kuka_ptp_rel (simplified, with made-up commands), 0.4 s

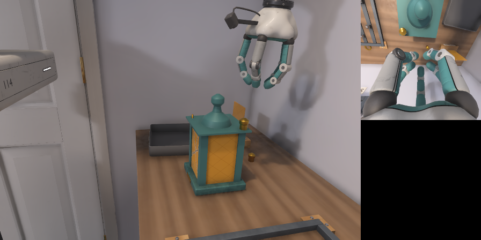R joints 0 36 85 5 63 -44, 651 18 252, -7 7 -99, 75 66 0, 27, tips 0 -21 146, 21 -7 147, 13 18 146, -13 18 146, -21 -7 146. Torso joints 768. Base. Camera 369 -463 342, 19 92 -34, 98 -19 1

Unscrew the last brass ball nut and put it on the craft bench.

PTP_REL {A1 6.53, A2 -2.72, A3 3.56, A4 2.50, A5 3.64, A6 26.17}
GRIP(27.8)
